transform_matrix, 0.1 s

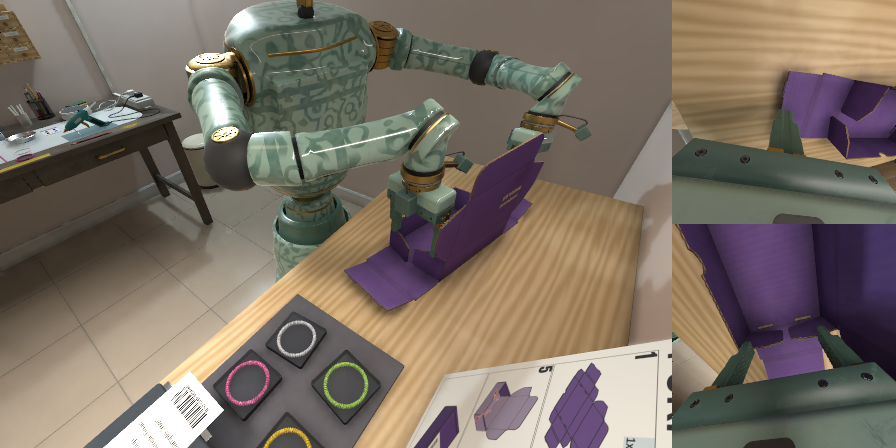R 557 -93 73, 1 0 -100, 100 -2 1, 89. L 570 254 57, 3 -24 -97, -4 -97 24, 0. Base. Camera 830 -464 475, -64 44 -63, 61 79 -7
right matrix: 0.021 1.000 0.012 0.557 1.000 -0.021 0.003 -0.093 0.004 0.012 -1.000 0.073; gripper: 0.089
left matrix: 0.999 -0.038 0.033 0.570 -0.029 -0.969 -0.245 0.254 0.041 0.243 -0.969 0.057; gripper: 0.000
base: 0.000 0.000 0.000

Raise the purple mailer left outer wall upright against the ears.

right matrix: 0.021 1.000 0.004 0.558 1.000 -0.021 0.000 -0.094 0.000 0.004 -1.000 0.061
left matrix: 1.000 -0.028 -0.001 0.572 -0.027 -0.949 -0.314 0.272 0.008 0.314 -0.949 0.033
